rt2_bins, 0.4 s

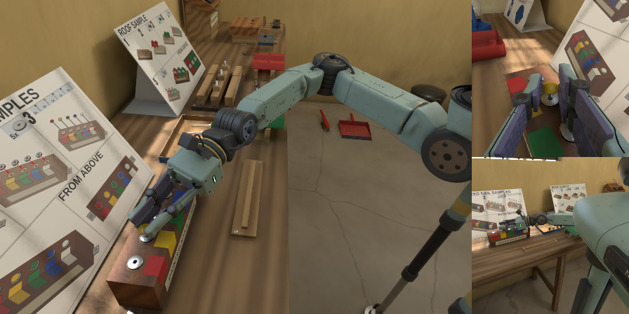R 690 400 110, 17 95 -24, 99 -17 3, 19. Base. Camera 438 604 479, 34 -71 -62, -90 -44 1

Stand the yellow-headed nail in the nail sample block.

0 128 128 128 128 126 128 182 128 128 128
